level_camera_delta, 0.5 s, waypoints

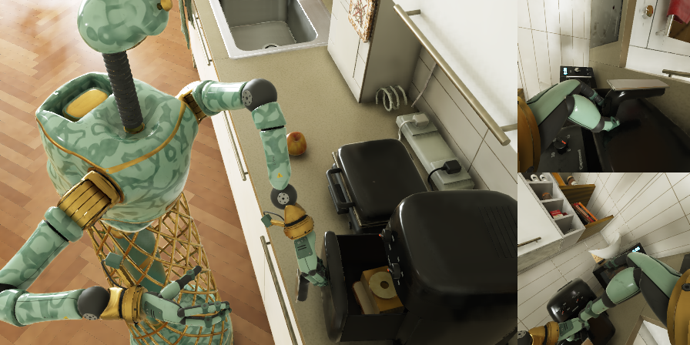R -89 785 413, 84 8 54, 55 -18 -82, 81, tips 13 -10 103, 18 89 104, 3 90 105. L 134 968 541, 56 83 -2, 1 1 100, 13, tips 15 -20 105, 13 -56 106, 5 -36 62. Camera 1121, 0 76 65, 100 1 0

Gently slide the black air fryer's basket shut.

R501500500500500500500 L570500502500500496487t500477493i503525491m500500495
